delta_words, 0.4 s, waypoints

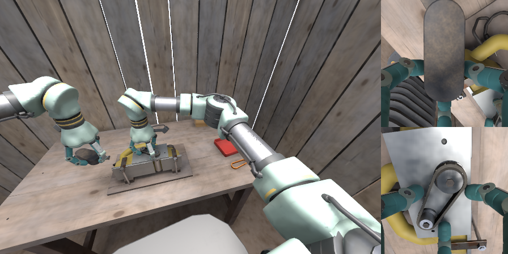R -186 420 387, 0 100 1, -38 1 -93, 56, tips 0 -36 146, 31 18 146, -31 18 146. L -351 367 310, -1 100 -1, -20 1 98, 42, tips 0 29 146, 26 -15 146, -24 -14 145. Base. Head -21 36. Camera 561, 0 59 81, 100 0 0

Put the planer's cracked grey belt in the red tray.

R right 0 cw 1 close 21t500509500i492496500m508496500 L right 0 tipaway 1 tipright 1 close 14t500471485i465523475m533519479 B500499500
